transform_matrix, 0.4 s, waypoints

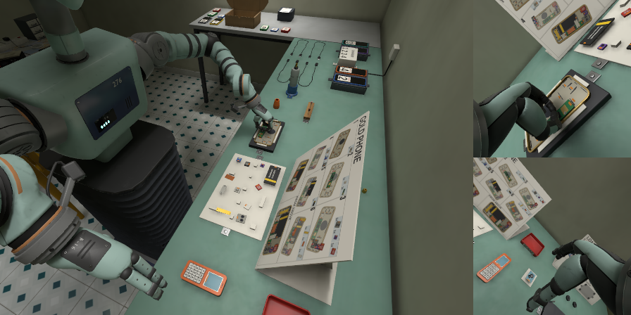R 437 -324 268, 0 0 -100, 100 0 0, 81, tips 13 -10 103, 18 89 104, 3 90 105. L 450 330 22, 0 0 -100, -100 0 0, 0, tips 14 -32 90, 16 -43 91, 6 -37 58. Base. Camera 627 -355 629, -27 62 -74, 93 38 -2
right matrix: 0.001 1.000 -0.002 0.437 1.000 -0.001 0.002 -0.324 0.002 -0.002 -1.000 0.268; gripper: 0.081; thumb: 0.013 -0.010 0.103; index: 0.018 0.089 0.104; middle: 0.003 0.090 0.105
left matrix: -0.004 -1.000 -0.001 0.450 -1.000 0.004 0.000 0.330 0.000 0.001 -1.000 0.022; gripper: 0.000; thumb: 0.014 -0.032 0.090; index: 0.016 -0.043 0.091; middle: 0.006 -0.037 0.058
base: 0.000 0.000 0.000

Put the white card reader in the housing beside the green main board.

left matrix: -0.382 -0.924 -0.002 0.464 -0.924 0.382 0.002 0.247 -0.001 0.003 -1.000 0.041; gripper: 0.017; thumb: 0.014 -0.019 0.090; index: 0.014 -0.060 0.091; middle: 0.006 -0.036 0.062
